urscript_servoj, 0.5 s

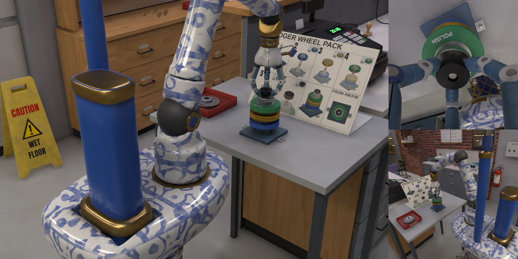R joints 3 17 6 103 -2 60 150, 491 19 162, 0 0 -100, -83 -56 0, 36, tips 0 -26 145, 22 12 146, -24 12 146. Torso joints 571. Base. Camera -687 -736 726, 66 60 -45, 67 -74 -2
servoj([0.0455, 0.2948, 0.1035, 1.7980, -0.0303, 1.0524, 2.6171])
rq_move(191)
set_thumb([0.000, -0.026, 0.145])
set_index([0.022, 0.012, 0.146])
set_middle([-0.024, 0.012, 0.146])
set_torso([0.571])
set_base([0.000, 0.000, 0.0000])

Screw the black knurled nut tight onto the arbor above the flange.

servoj([0.0823, 0.2970, 0.1519, 1.7948, -0.0511, 1.0565, 2.6484])
rq_move(176)
set_thumb([0.000, -0.029, 0.145])
set_index([0.026, 0.014, 0.146])
set_middle([-0.028, 0.014, 0.146])
set_base([0.000, 0.000, 0.0001])
